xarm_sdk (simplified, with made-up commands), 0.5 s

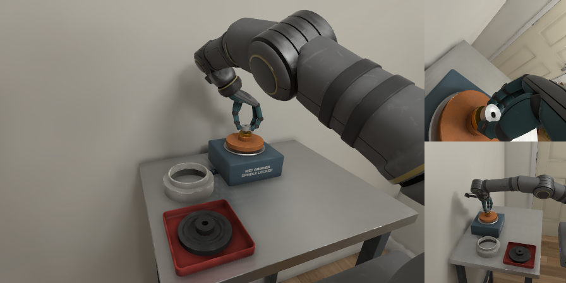R 595 -48 136, 0 0 -100, -21 -98 0, 23, tips 14 22 104, 18 57 105, 4 58 105. Base. Camera 25 270 374, 85 -33 -41, -35 -94 2
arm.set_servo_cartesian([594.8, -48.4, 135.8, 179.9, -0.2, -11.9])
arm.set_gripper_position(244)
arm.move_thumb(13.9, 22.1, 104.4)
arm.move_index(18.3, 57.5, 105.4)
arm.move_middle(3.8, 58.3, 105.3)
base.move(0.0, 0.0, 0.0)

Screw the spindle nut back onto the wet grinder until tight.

arm.set_servo_cartesian([593.9, -47.2, 137.3, 179.9, -0.2, 31.5])
arm.set_gripper_position(337)
arm.move_thumb(14.3, 16.6, 104.6)
arm.move_index(18.3, 60.7, 105.6)
arm.move_middle(3.8, 63.2, 105.5)
base.move(0.0, 0.2, 0.0)
